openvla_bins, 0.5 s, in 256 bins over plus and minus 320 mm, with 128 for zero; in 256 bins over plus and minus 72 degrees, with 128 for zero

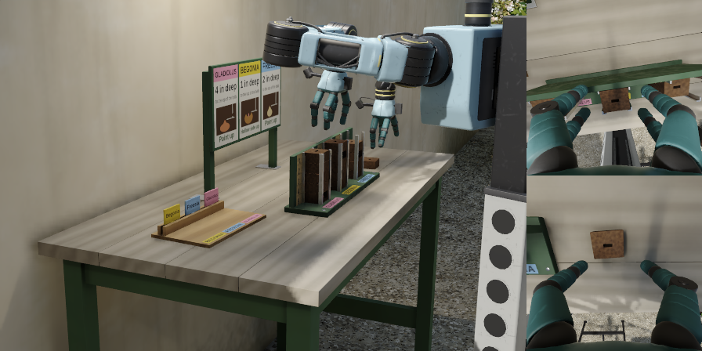R 367 -102 2201, -1 97 25, 42 -22 88, 69, tips 19 -43 131, 19 43 131, -19 92 115, -19 -92 115. L 173 -144 1886, -10 95 31, 56 -21 80, 70, tips 18 43 131, 19 -43 131, -19 -43 131, -19 43 131. Base. Camera 498, 0 -97 -24

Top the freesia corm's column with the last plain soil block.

124 136 129 127 127 127 158 128 128 128 128 128 128 128 128 128 128 128 128 94 127 85 134 140 138 159 128 128 128 128 128 128 128 128 128 128 128 128 128 128 128
